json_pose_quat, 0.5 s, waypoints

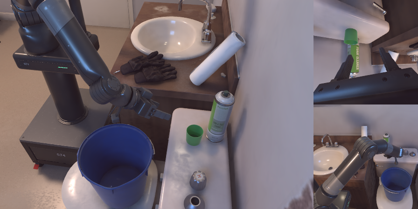R 415 626 430, -37 66 -65, -78 -60 -17, 70. Camera 992 699 1023, -71 -11 -70, -15 99 0
{"arm": {"position": [0.415, 0.626, 0.430], "rotation": [0.250, -0.831, 0.368, 0.334], "gripper": 0.070}}

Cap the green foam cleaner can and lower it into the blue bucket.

{"arm": {"position": [0.446, 0.674, 0.373], "rotation": [0.347, -0.648, 0.500, 0.457]}}
